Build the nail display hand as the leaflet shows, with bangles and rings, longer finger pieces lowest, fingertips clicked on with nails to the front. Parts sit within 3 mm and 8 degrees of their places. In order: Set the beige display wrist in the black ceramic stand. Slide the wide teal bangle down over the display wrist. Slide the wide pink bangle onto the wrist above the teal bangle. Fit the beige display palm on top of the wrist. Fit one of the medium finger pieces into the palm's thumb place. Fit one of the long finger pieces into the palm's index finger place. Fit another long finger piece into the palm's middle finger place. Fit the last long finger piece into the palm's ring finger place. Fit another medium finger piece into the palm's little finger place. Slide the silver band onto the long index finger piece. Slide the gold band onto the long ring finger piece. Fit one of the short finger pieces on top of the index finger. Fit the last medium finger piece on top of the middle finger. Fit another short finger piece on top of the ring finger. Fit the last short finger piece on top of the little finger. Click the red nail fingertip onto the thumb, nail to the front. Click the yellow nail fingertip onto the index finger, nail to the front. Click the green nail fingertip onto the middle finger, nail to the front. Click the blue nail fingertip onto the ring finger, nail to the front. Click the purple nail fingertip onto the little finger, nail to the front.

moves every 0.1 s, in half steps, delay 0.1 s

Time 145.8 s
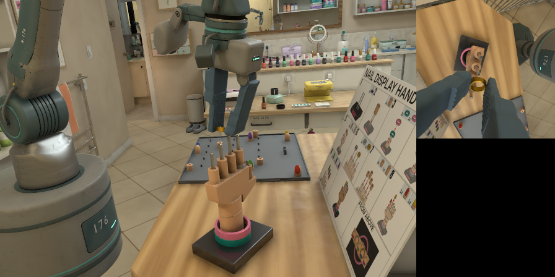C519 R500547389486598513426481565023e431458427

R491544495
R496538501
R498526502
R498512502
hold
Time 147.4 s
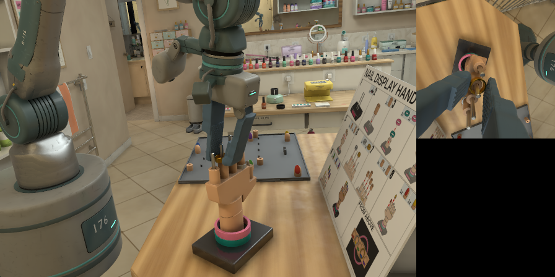C519 R499559387486598513426481565024e433460425

hold
R499506504
R499504504
R499490504
R499474504
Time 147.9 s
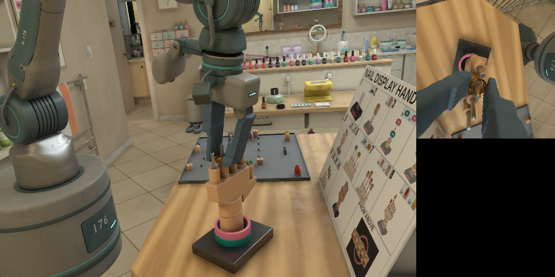C519 R499559387486598513426481565023e433460425

R501454504
R501442506
R506446511
R510458515
R508478513
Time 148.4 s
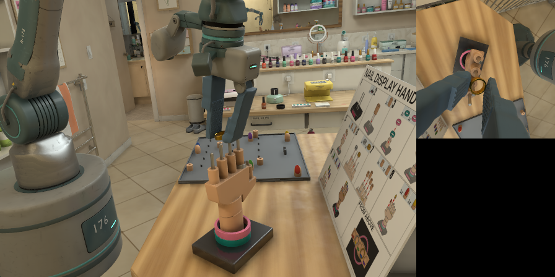C519 R500548388486598513426481565023e431458426

hold
R498498502
hold
R496498501498500502500
R491506495494498513500
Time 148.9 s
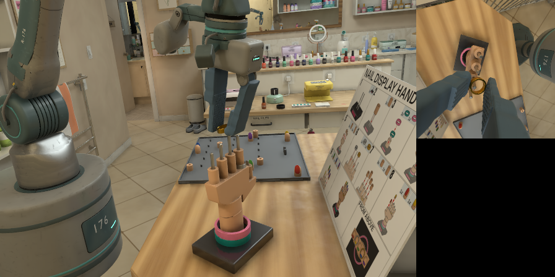C519 R501546389485598513426480565023e431458427

R486516488491494525500
R488532488492492527500
R491542491495494521500
R492538497
R494528501498500502500
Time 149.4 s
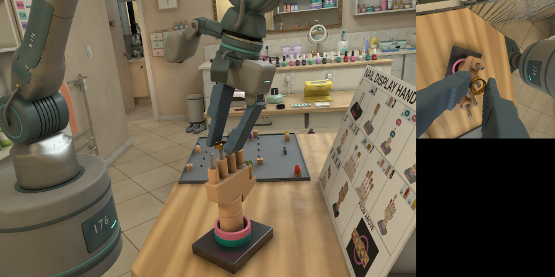C519 R499554387468594507428471563023e439463425

R496512503
hold
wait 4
R500500500
R500502500
R498506502
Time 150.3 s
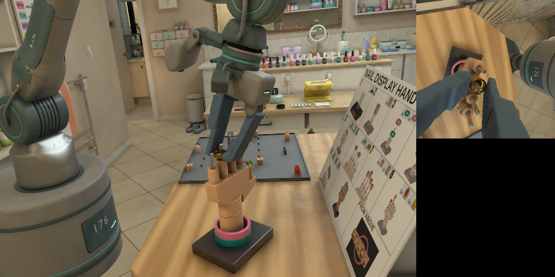C519 R498557386468595507428471563023e440464424

R498506502
R498506502
R498504502
hold
hold
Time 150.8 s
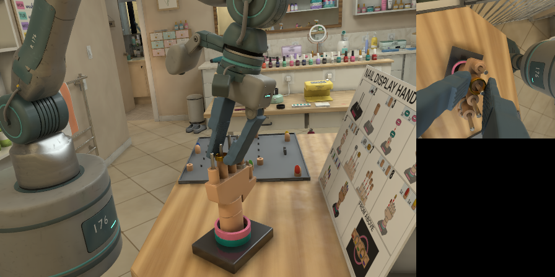C519 R499558386468595507428471563023e441464424

hold
R498486502
R498468502
R501450506501502494500
R503444510504504485500
